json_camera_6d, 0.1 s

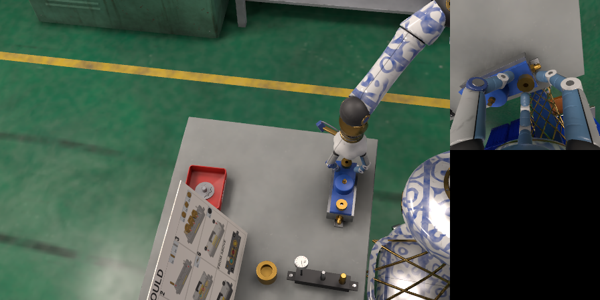R 339 37 1691, 9 52 85, 91 -39 14, 44, tips 0 -30 147, 26 15 147, -26 15 147. Base. Camera 1558, -9 -52 -85
{"arm": {"position": [0.339, 0.037, 1.691], "rotation": [-0.403, -0.760, 0.509, 0.910, -0.390, 0.138], "gripper": 0.044, "thumb": [0.000, -0.030, 0.147], "index": [0.026, 0.015, 0.147], "middle": [-0.026, 0.015, 0.147]}, "base": [0.000, 0.000, 0.000]}

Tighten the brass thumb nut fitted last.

{"arm": {"position": [0.338, 0.037, 1.691], "rotation": [-0.402, -0.760, 0.510, 0.911, -0.389, 0.138], "gripper": 0.044, "thumb": [0.000, -0.030, 0.147], "index": [0.026, 0.015, 0.147], "middle": [-0.026, 0.016, 0.147]}, "base": [0.000, 0.000, 0.000]}
